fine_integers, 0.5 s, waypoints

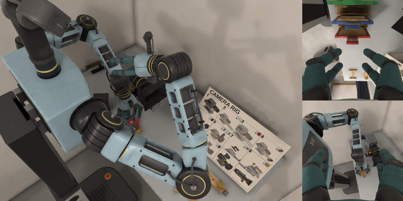R 282 -108 587, 4 84 -54, 96 -18 -22, 112, tips 19 -66 131, 19 66 131, -19 66 131, -19 -66 131. L 294 -45 189, -1 -27 -96, 100 -1 -1, 45, tips 19 30 131, 19 -31 131, -19 -31 131, -19 30 131. Base. Camera -53 -579 1113, 41 47 -78, 75 -66 0
28172,-10768,58651,-18053,-13305,-7730,11170,1857,-6587,13115,1857,6571,13121,-1857,6571,13121,-1857,-6571,13121,29435,-4499,18857,20843,20658,-2978,4473,1869,3019,13090,1857,-3074,13117,-1857,-3075,13117,-1857,3005,13082,0,0,0

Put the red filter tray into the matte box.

28169,-10778,58650,-18049,-13312,-7745,11170,1857,-6583,13117,1857,6567,13123,-1857,6567,13123,-1857,-6567,13123,29320,-4451,14619,20711,20687,-2822,4529,1869,3023,13097,1857,-3110,13123,-1857,-3111,13123,-1857,3046,13088,-21,-17,-3
